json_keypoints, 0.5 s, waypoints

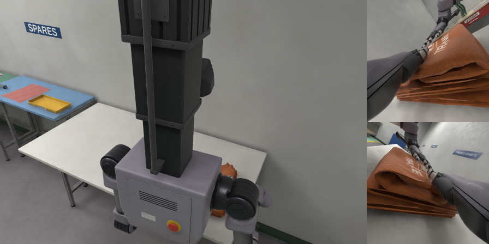R 433 -131 844, 21 39 -90, 41 80 44, 29, tips 55 104 74, 30 143 97, 5 153 102, -20 145 98, -44 122 86. L 435 99 841, 20 -39 -90, -40 80 -44, 29, tips 56 -104 75, 30 -143 97, 5 -153 102, -20 -145 97, -44 -120 88. Base. Camera -550 -254 1900, 79 31 -53, 37 -93 2
{"right": {"points": [408.5, -178.0, 951.2, 423.0, -150.1, 832.8, 443.3, -111.0, 854.7], "thumb": [55.2, 104.2, 74.2], "index": [30.3, 143.5, 97.1], "middle": [5.0, 153.4, 101.9], "ring": [-20.1, 144.8, 97.6], "little": [-44.3, 122.1, 85.6]}, "left": {"points": [410.7, 146.2, 948.9, 424.7, 118.6, 830.4, 444.7, 79.2, 852.2], "thumb": [55.8, -103.7, 74.6], "index": [30.3, -143.0, 96.8], "middle": [5.0, -153.1, 102.1], "ring": [-20.1, -144.7, 97.4], "little": [-43.8, -119.9, 88.3]}, "base": [0.0, 0.0, 0.000]}

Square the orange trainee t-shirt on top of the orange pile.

{"right": {"points": [408.7, -178.3, 943.2, 423.3, -150.8, 824.8, 443.7, -111.5, 846.7], "thumb": [55.9, 103.7, 74.7], "index": [30.6, 143.4, 97.1], "middle": [5.0, 153.5, 101.7], "ring": [-20.4, 144.8, 97.6], "little": [-44.2, 121.8, 85.9]}, "left": {"points": [410.9, 146.3, 930.9, 424.9, 118.9, 812.3, 445.0, 79.3, 834.2], "thumb": [55.7, -104.2, 74.8], "index": [30.3, -142.8, 96.9], "middle": [5.0, -153.1, 102.0], "ring": [-20.0, -144.4, 97.7], "little": [-44.0, -121.7, 85.5]}}
